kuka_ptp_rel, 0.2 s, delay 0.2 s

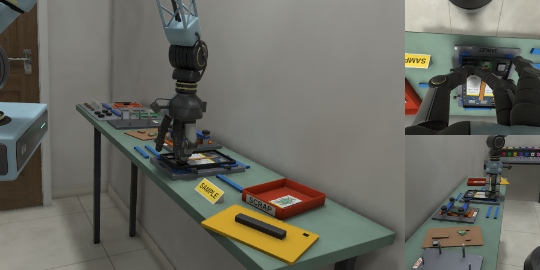R joints 5 29 32 126 -29 32 -57, 533 196 59, 0 0 -100, -27 96 0, 0, tips 0 -13 176, 30 95 176, 0 9 179, -30 96 176. Torso joints 470. Camera 334 -782 360, 25 94 -23, 97 -23 8

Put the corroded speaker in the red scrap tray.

SET_ring({ring_x 0.0, ring_y -1.6, ring_z -0.2})
